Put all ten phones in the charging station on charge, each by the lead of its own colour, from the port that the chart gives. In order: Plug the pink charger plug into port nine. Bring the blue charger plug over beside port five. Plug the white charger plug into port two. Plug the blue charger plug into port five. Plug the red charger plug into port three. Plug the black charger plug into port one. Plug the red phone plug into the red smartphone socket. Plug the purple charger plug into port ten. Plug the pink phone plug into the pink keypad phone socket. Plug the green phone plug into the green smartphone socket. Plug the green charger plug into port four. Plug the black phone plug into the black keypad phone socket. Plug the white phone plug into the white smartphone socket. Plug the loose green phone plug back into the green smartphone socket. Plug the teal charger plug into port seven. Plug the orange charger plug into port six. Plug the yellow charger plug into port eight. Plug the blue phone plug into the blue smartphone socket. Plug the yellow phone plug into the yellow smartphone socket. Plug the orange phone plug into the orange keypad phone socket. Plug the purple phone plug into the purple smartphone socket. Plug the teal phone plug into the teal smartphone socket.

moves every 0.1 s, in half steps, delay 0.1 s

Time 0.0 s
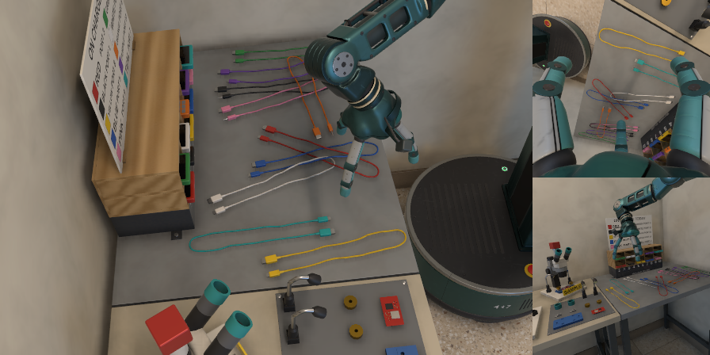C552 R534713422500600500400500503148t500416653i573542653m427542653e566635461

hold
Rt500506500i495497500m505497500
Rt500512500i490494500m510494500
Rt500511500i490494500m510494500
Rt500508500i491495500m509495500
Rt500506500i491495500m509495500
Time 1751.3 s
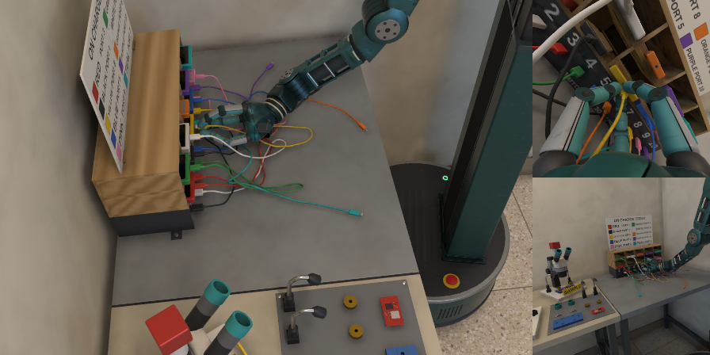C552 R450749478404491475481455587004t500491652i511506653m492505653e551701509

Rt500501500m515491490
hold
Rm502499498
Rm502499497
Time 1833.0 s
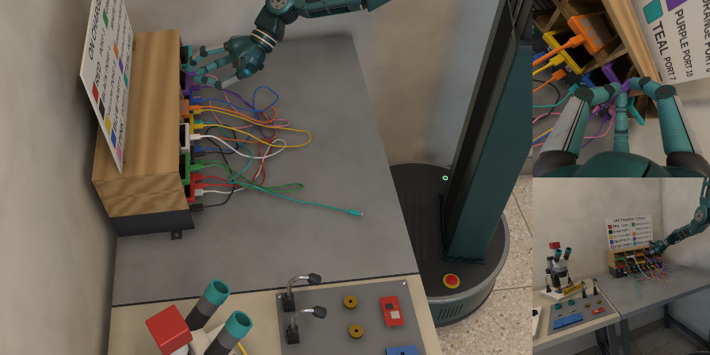C552 R448727500407534491474453585011t500491652i520511655m492505652e558676512

hold
hold
hold
R490496499
R482494499502500501500
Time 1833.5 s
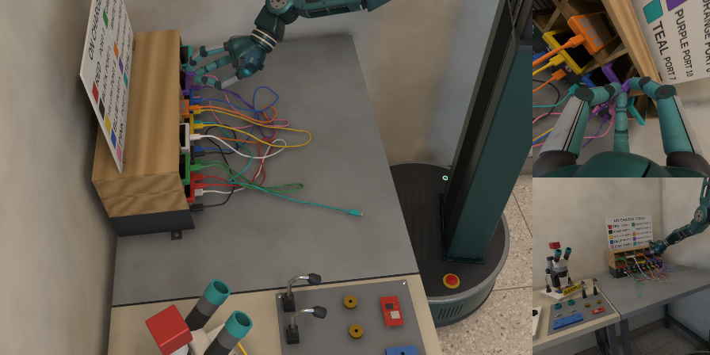C552 R447727500407534491474454585011t500491652i520511655m492505652e558676513

R486490498
R498490499
R504488499
R506486502
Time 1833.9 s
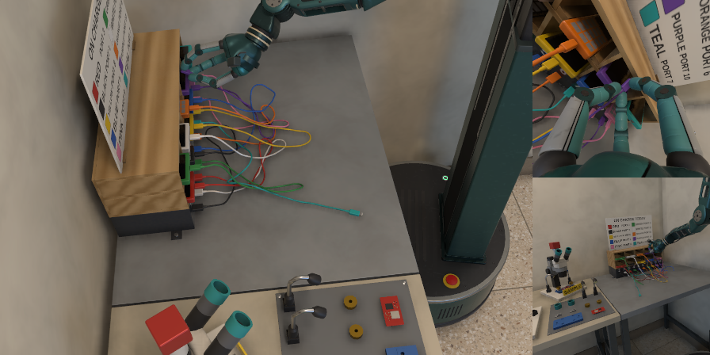C552 R446725500407534491474453584008t500491652i516509654m492505652e557676512

R506486502t500501501
R504486501
Rt500503500
Rt500505499
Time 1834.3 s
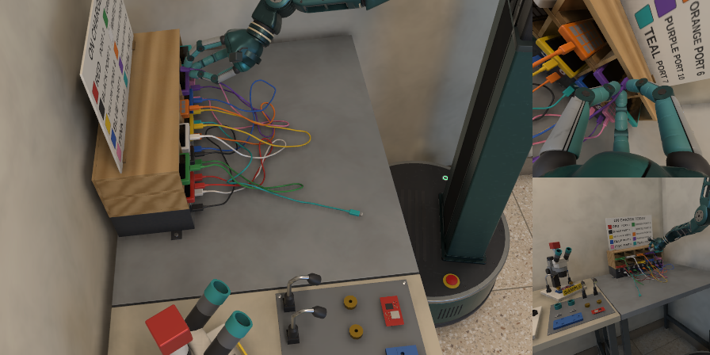C552 R447723500407534491474453584003t500491653i515509653m497502650e559676512

Rt500506498
Rt500505497i499499500
hold
Rt500500499
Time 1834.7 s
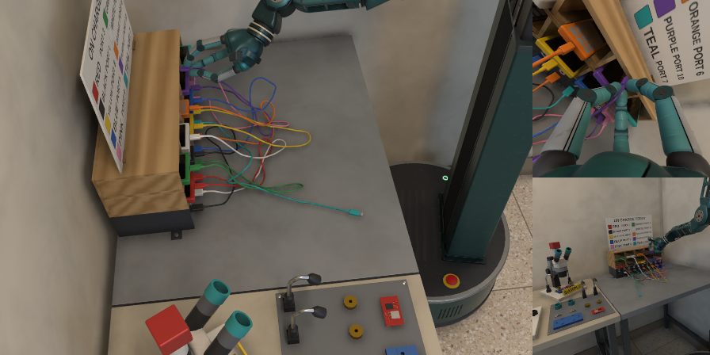C552 R447723500406534491475453584003t500492653i515509654m497502650e559676512

hold
hold
hold
Rt500501499
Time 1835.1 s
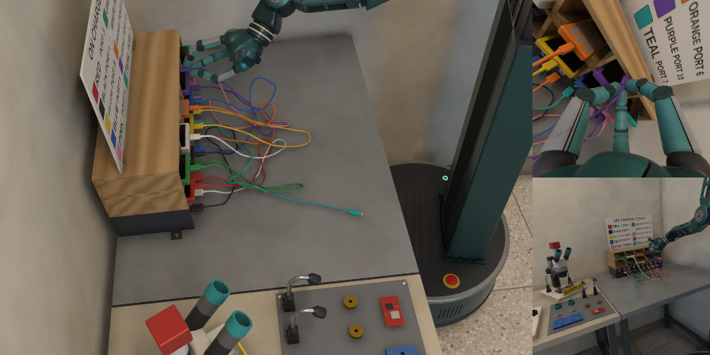C552 R446723500406534491475453584003t500491653i515509654m498501649e559676512

Ri496498500
Rt500501498
hold
Rt500502499
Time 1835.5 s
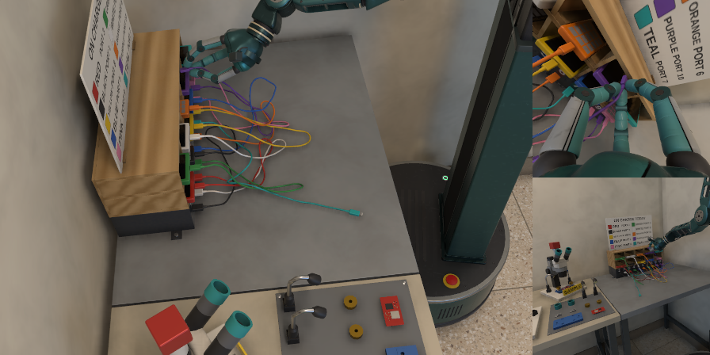C552 R446723500406534491475453584001t500491652i514508654m498501649e559676512

Rt500502500
Rt500501501
hold
hold
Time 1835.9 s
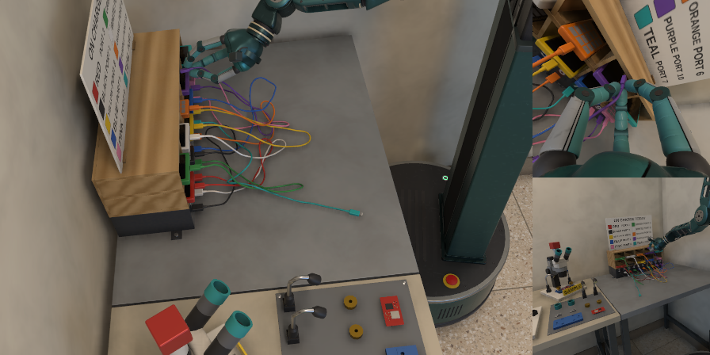C552 R446723500406534491475453584001t500490653i513508654m498501649e559676512

hold
hold
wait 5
R508500500
R518502501502500501500t500502499
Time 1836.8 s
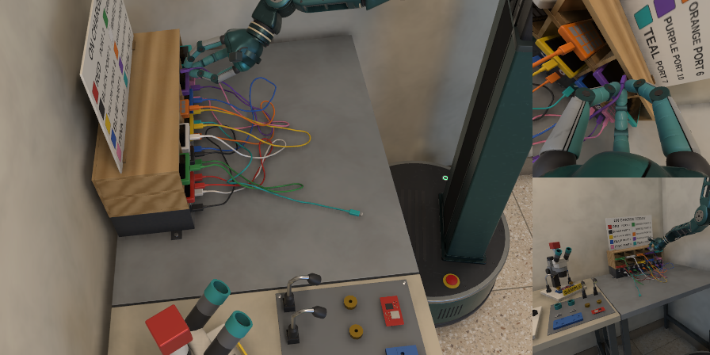C552 R447723500406534491475453584001t500491653i513508654m498501649e559676512

R530508504509500505500
R538516506518500509500t500502498
R538528506530500513500t500502498
R529536508535500516500t500502499
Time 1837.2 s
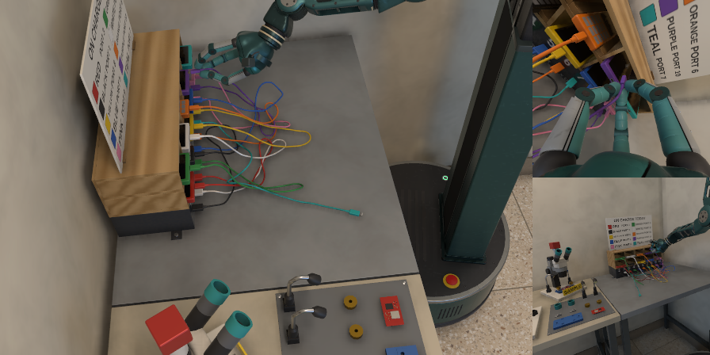C552 R454726501405530495478441577001t500491652i513508654m498501649e567678511

R511538505537498517500
R497534503534498514500t500503500
R491520502521500508500t500504500
R494510500t500503499
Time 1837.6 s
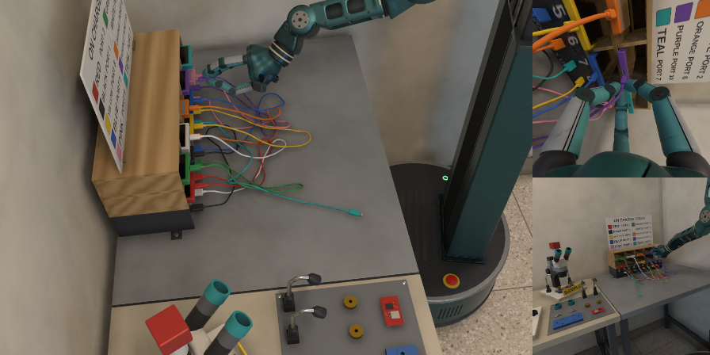C552 R454732502402520500484423562001t500491654i513508654m498501649e567678510

Rt500501499
hold
R500500500
hold
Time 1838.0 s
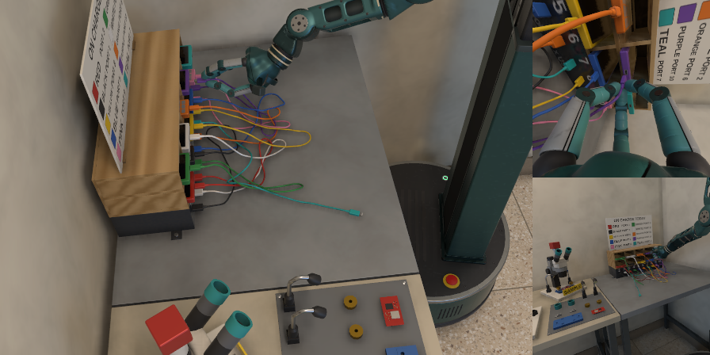C552 R454733502402521500484423562001t500491653i513508654m498501649e567678510

Rt500502498
hold
Rt500503498
hold
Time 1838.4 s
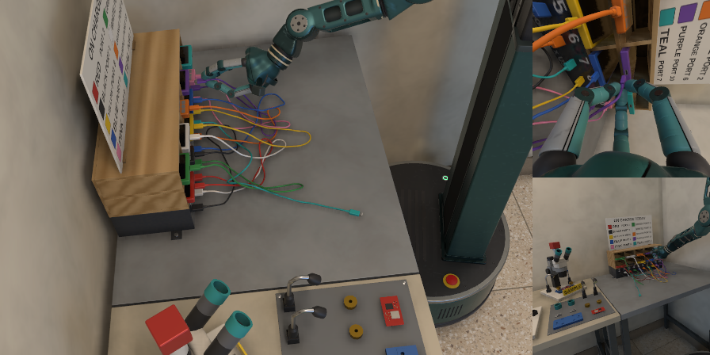C552 R454733502402521500484423562001t500491652i513508654m498501649e567678510

Rt500502500
R500500500499500502500
R494500500500496506500t500501500
R489502501499492512500
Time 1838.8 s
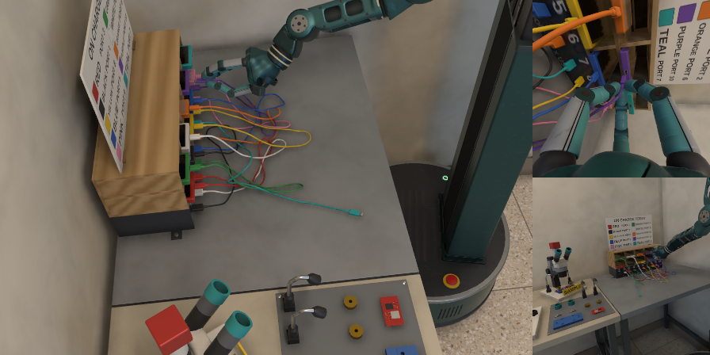C552 R454733502402519499485423562001t500491653i513508654m498501649e566678511

R487502501499494510500
R491502502t500502499
R494500498t500503499
hold
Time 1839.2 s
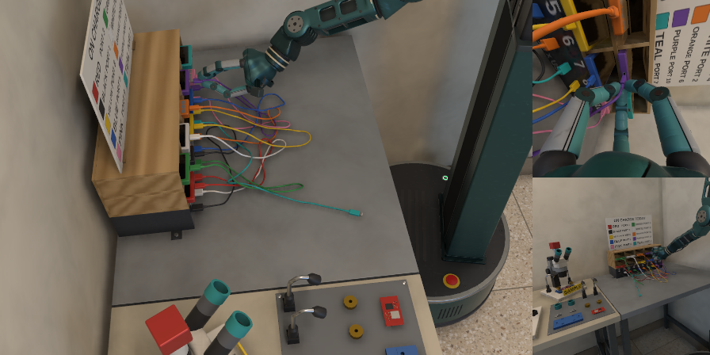C552 R452733502401514496487422562001t500491653i513508654m498501649e563677511

Rt500502499
Rt500501499
hold
Ri498499500
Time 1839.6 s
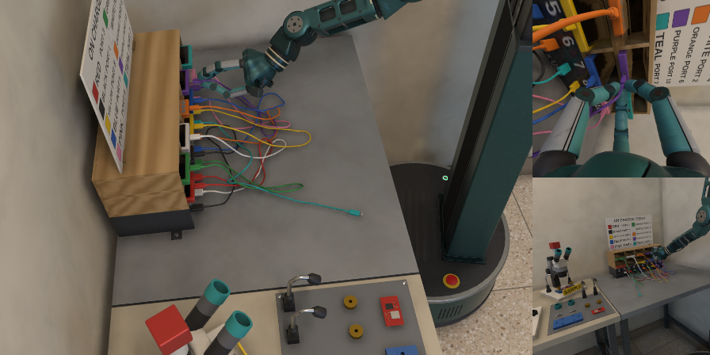C552 R452733502401514496487422562001t500491653i513507654m498501649e563677511

hold
Rt500502500
hold
hold
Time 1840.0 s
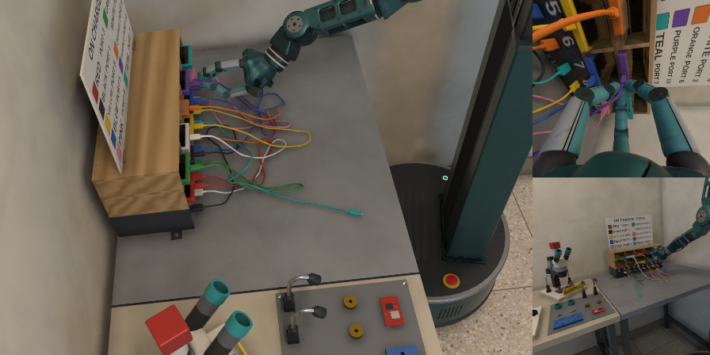C552 R452733502401514496486422562001t500490653i512507655m498501649e563677511

R498500499t500502499i498499499
R496500501
hold
R496500499
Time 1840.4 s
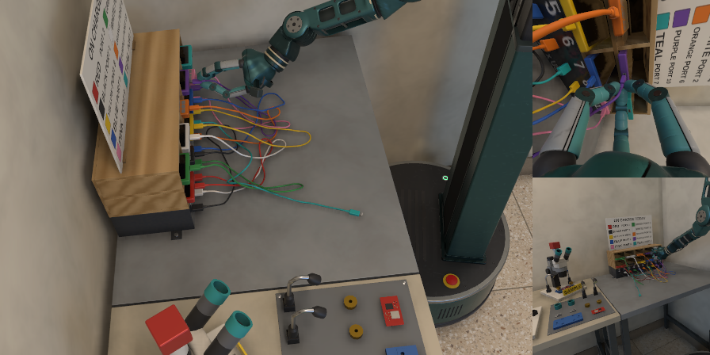C552 R451733502401514496486422562001t500490653i512507655m498501649e562677511

R496500499
R496498499
hold
R496500501
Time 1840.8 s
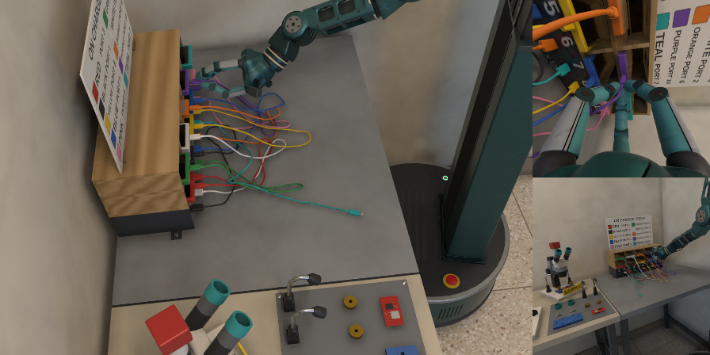C552 R451733502401514496486423562001t500490653i512507655m498501649e562677511

Rt500503499
R494500500
Rt500504498
Rt500505497
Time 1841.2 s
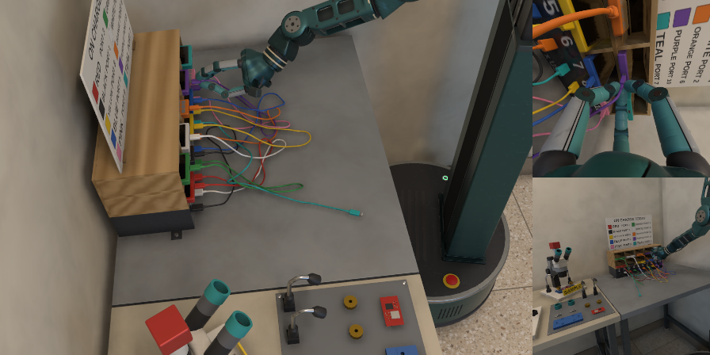C552 R451733502401514496486422562000t500491653i512507654m498501649e561677511

Rt500506496
Rt500504498
Rt500502499
hold
Rt500502500
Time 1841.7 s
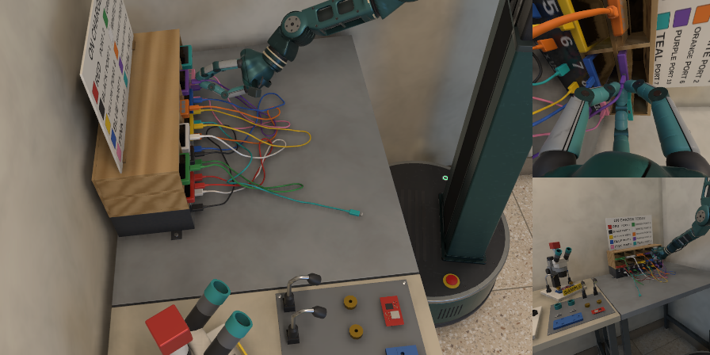C552 R451733502401514496486422562000t500491654i512507654m498501649e561677511

Rt500503500
Rt500504499
Rt500505498
R496498499t500506497
R494498498
R494498498t500503498
R492498500
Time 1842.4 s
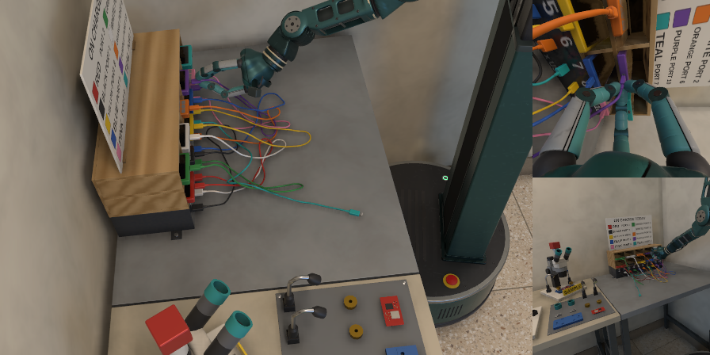C552 R450733502401514496486423562000t500491653i512507655m498501649e561677511

Rt500503498
R492500500t500504498
hold
R490498497t500505498
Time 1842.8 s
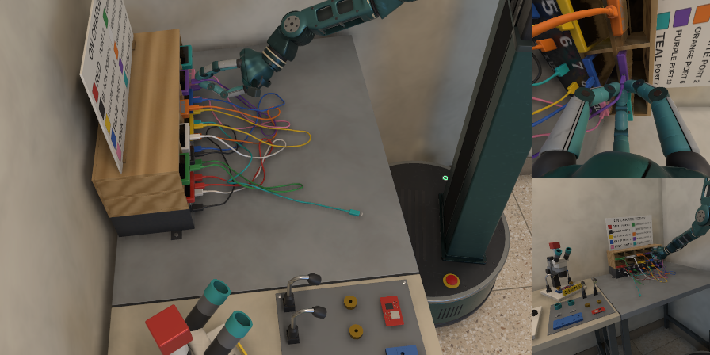C552 R450733502401514496486423562000t500491653i512507655m498501649e561677511

Rt500506498
hold
hold
hold
hold
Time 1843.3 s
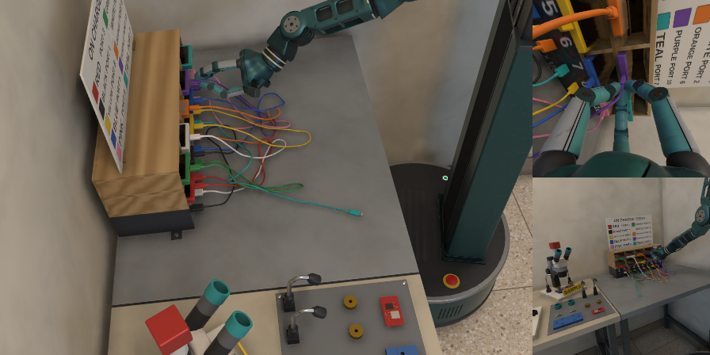C552 R450733502401515496486423562000t500492653i512507655m498501649e561677511

Rt500500499
hold
Rt500501499
Rt500503499
R492498500t500504499
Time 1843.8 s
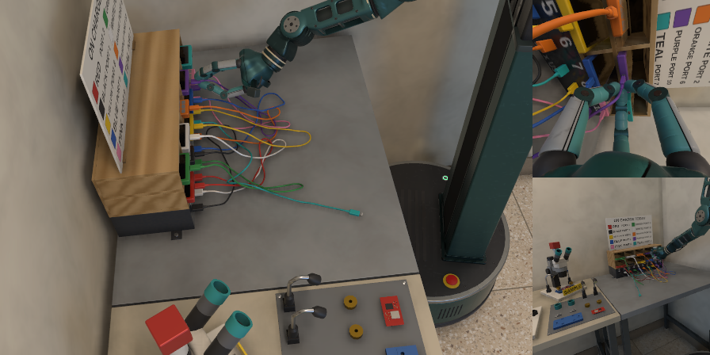C552 R450733502401514496486423562000t500491652i512507655m498501649e561677511

Rt500505499
R489498501
R489498503
R487500501
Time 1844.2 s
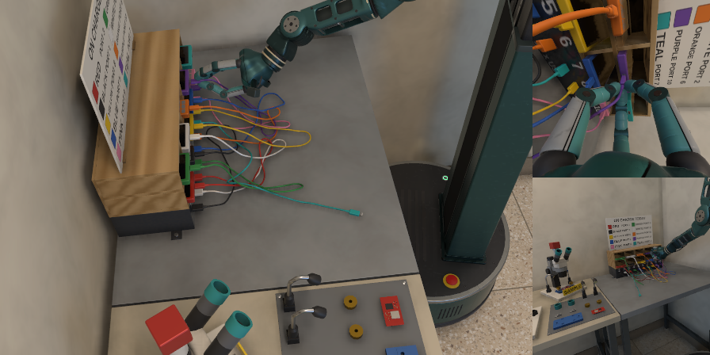C552 R450733502401515496486423562000t500491653i512507655m498501649e560676511

hold
R488500499
R488498499
hold
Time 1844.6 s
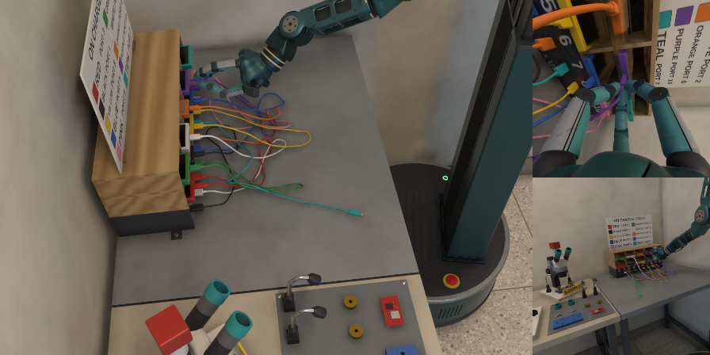C552 R449733503401514496486423562000t500491653i513507655m498501649e559676511

hold
R488498497
hold
hold
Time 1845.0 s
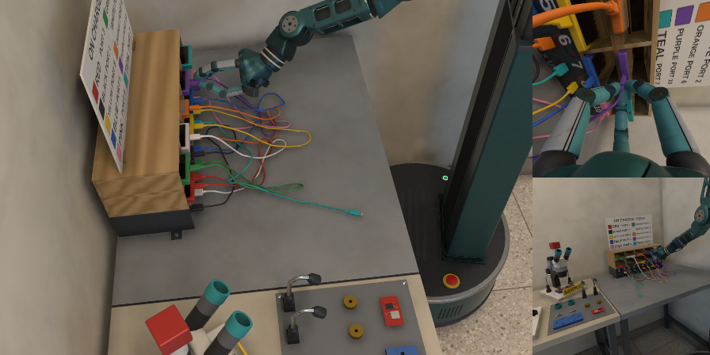C552 R449733503401515496486423562000t500491653i513507655m498501649e559676511

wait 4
R489496495
hold
R490498493
hold
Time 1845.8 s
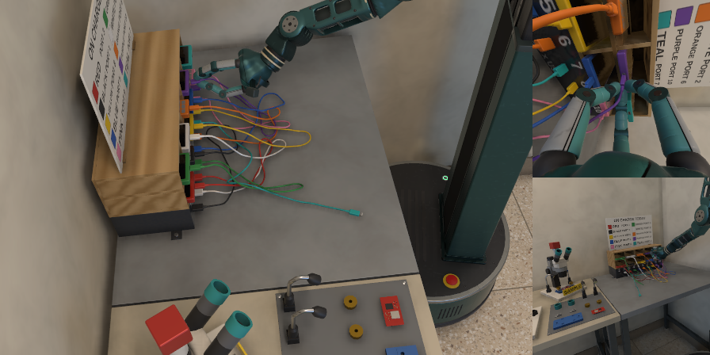C552 R449733502401515496486423562000t500491653i513507655m498501649e560676511

R489498495
R489496495t500501499
Rt500501498
R487498494
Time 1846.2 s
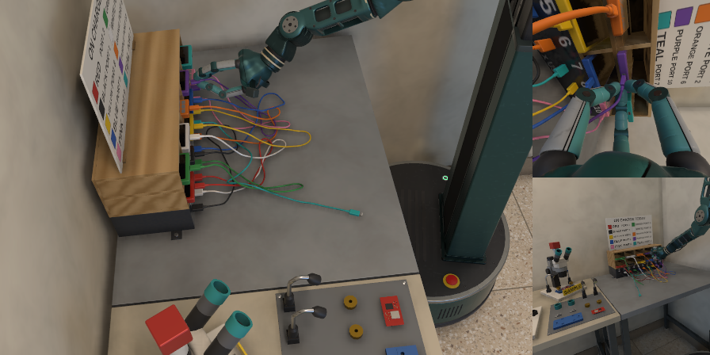C552 R449733502401514497486423562001t500491653i512507655m498501649e560676511

Rt500503497m502499499
Rt500504498m501499500
R488498497t500505498
hold
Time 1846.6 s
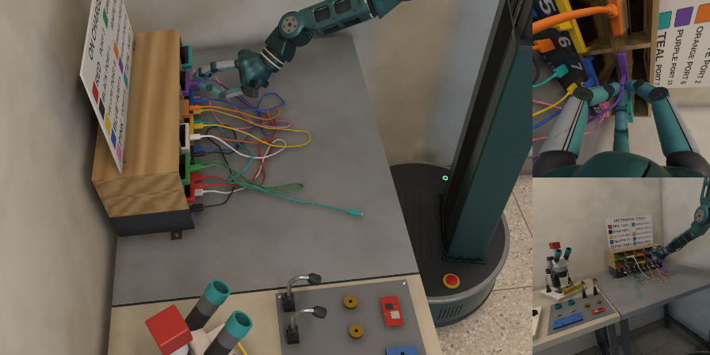C552 R449733502401514496486423562001t500491652i513507655m498501648e559676511

hold
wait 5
R490498493
hold
R490498493
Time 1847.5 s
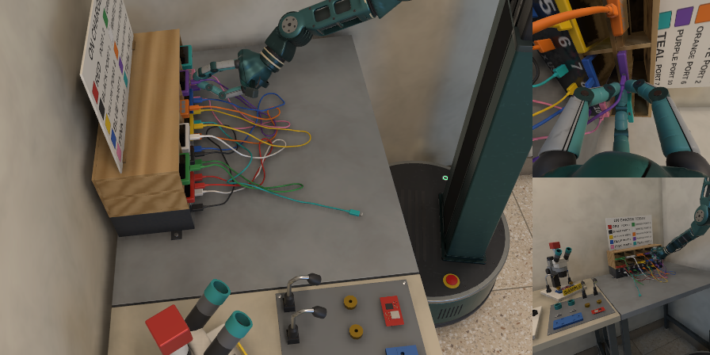C552 R449733502401514497486423562001t500491652i513507655m498501649e559676511

R490498493
hold
R489496495
hold
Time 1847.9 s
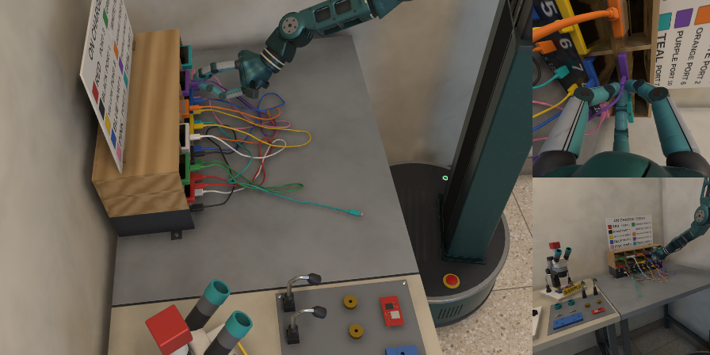C552 R449733501401514496486423562001t500491652i513507655m498501648e560676511

R487498496
hold
hold
hold
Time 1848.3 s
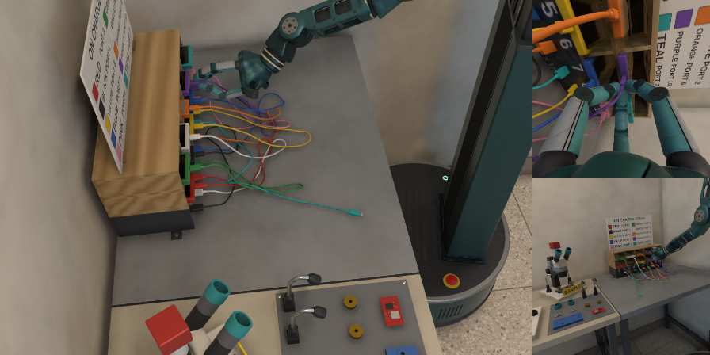C552 R449733501401515496486423562001t500491652i513507655m498501648e559676511

hold
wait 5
R486496498
hold
R486498498
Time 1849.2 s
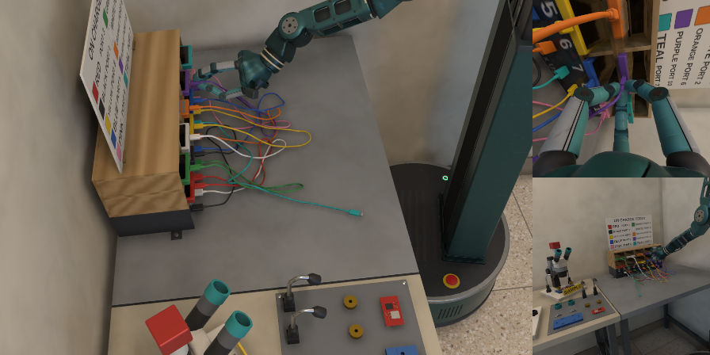C552 R449733501401514496486422562001t500491652i513507655m497502649e559676511

R488500497t500500501
R492498498t500499502
R494498498t500500502
hold
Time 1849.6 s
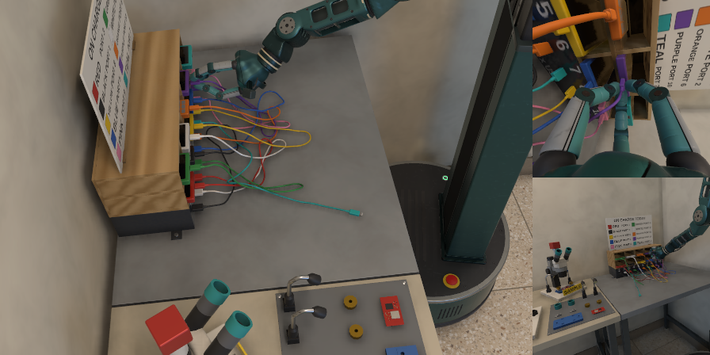C552 R448733501401514496486423562002t500491654i513507655m497502650e558676511

R494500498t500502500
Rt500503498
hold
hold
hold
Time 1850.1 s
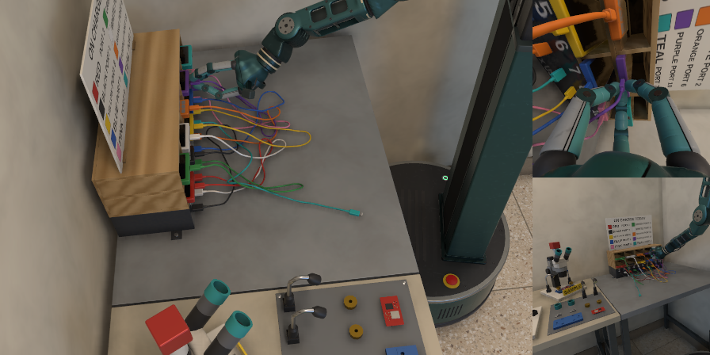C552 R447733501401514496487423562001t500491653i513507655m497502650e558676511

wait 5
R498500499
R500500500
hold
hold
Rt500495499i502501500m495503501
Ri504502500m496502500
Rt500495499i504502500
Rt500494500m495503502
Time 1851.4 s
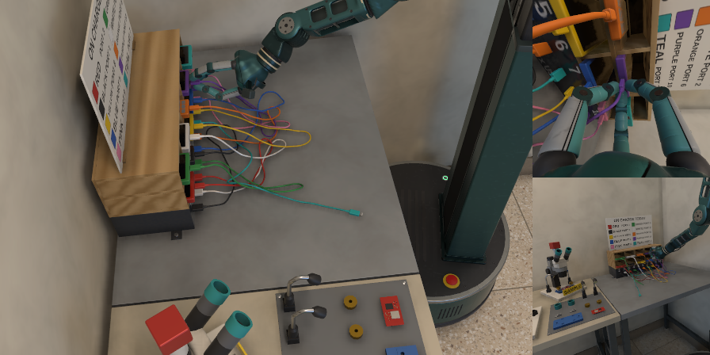C552 R447733501401514496487422562008t500487652i515509655m494503650e558676511

Ri501501499m494504502
Rm494504502
hold
Ri500500499
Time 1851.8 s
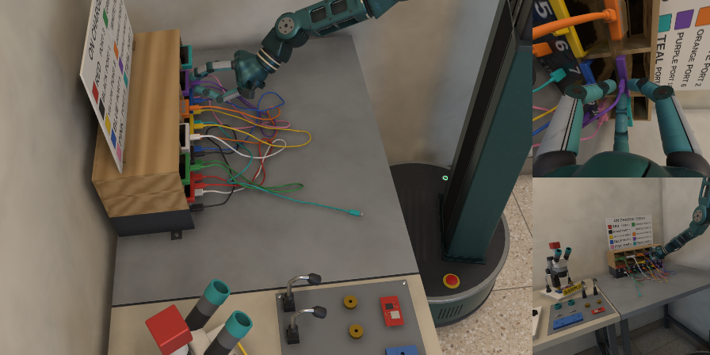C552 R447733501401514496486422562018t500482652i517510654m488507652e558676511

hold
hold
Rt500501500
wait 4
R507498498497498503500
R516498494493498504500
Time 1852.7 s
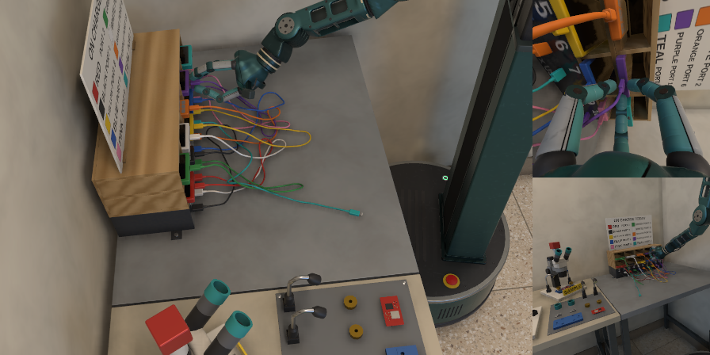C552 R448733501401513496487423562018t500483652i516509653m487508652e558676511

R521498493490498506500
R518498495492498506500
R511498497
hold
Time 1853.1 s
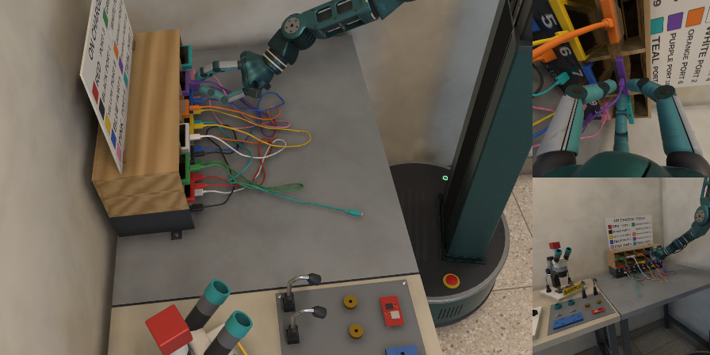C552 R451732500401510494489426566018t500483652i516509653m487508652e561677511

hold
hold
hold
hold
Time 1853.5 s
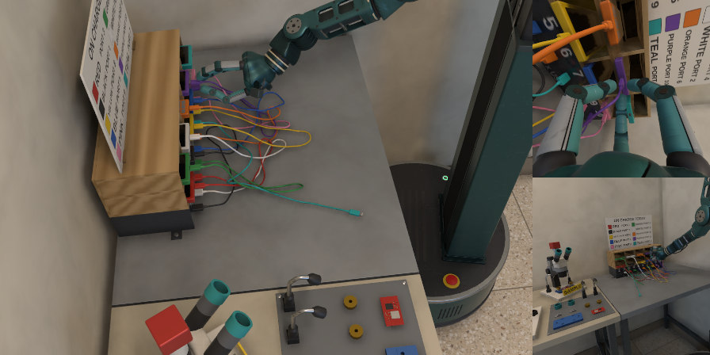C552 R451732500401510494489426566018t500483652i516509653m487508652e561677511

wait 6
Rt500506501i495497500m505497500
hold
Rt500508500m505497500
Ri495497500
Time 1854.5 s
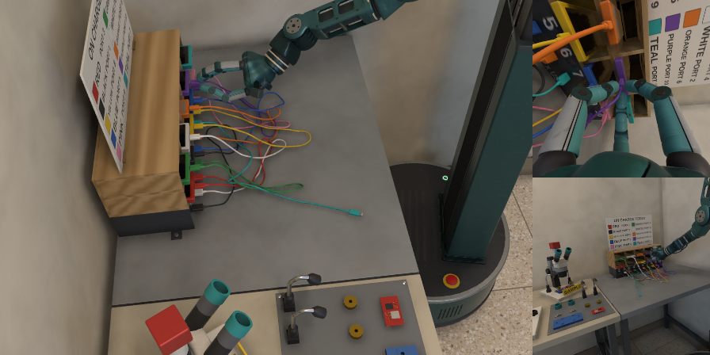C552 R451732500401510494489426566007t500489653i512507653m491505652e561677511

Rt500507498i495497499
Rt500507497m502499500
Rt500507497i496498499m503498500
Rt500506496i494496498m505497499
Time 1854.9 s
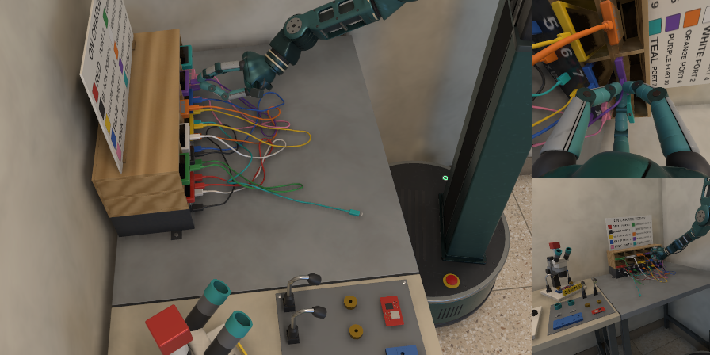C552 R451732500401510494489426566002t500492653i510506653m492505653e561677511

Ri493496497
Rt500505496i492495496m506497497
Rt500504496i491495495m506496496
hold
hold
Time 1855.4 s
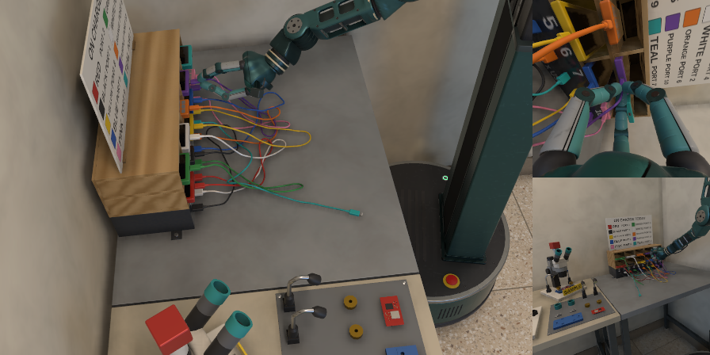C552 R451732500401510494489426566001t500492651i508505653m492504653e561677511

hold
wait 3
R497500497
hold
R494500498
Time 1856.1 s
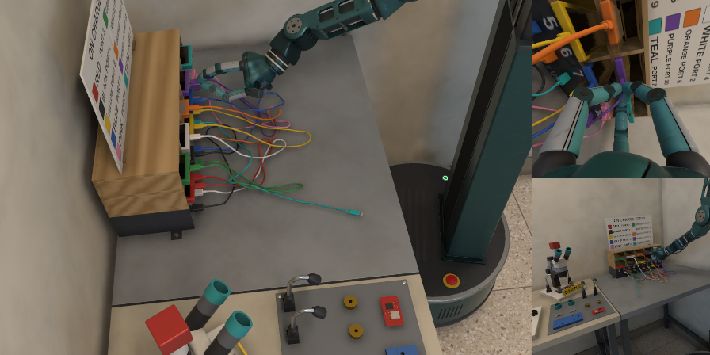C552 R451732499401510494489426566001t500492651i508505653m492504653e561677511

R492500500
R492500500t500500502i499499499m500500499
R490500499t500502502i498499499
Rt500505501i497498498m501499499
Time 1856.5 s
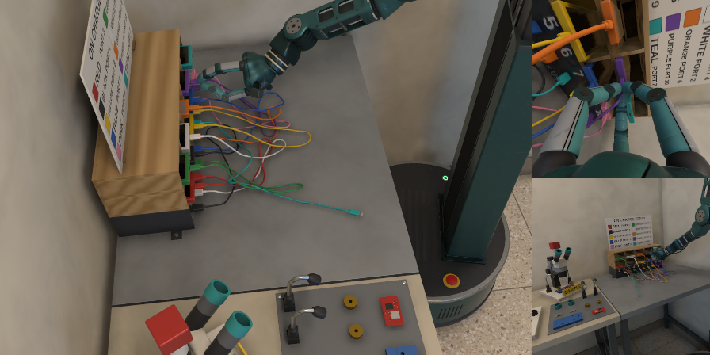C552 R451732500401510494488426566002t500491653i509505653m492505652e560677511

R488500499t500504501i496497498m503499500
R488498499t500503500i494497497m504498500
R486496498t500503498i493496497m505497500
R484494500
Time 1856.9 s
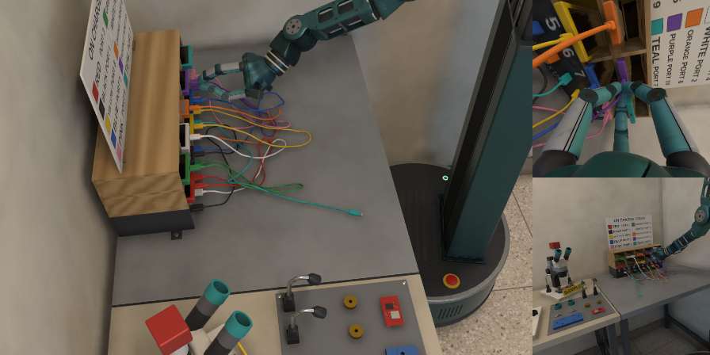C552 R451733499401510494488426566001t500492654i508505653m492505653e560676511

R482496499
Rt500500497i498499498m503498499
Rt500498498
R488496499499498502500t500498497i497498497
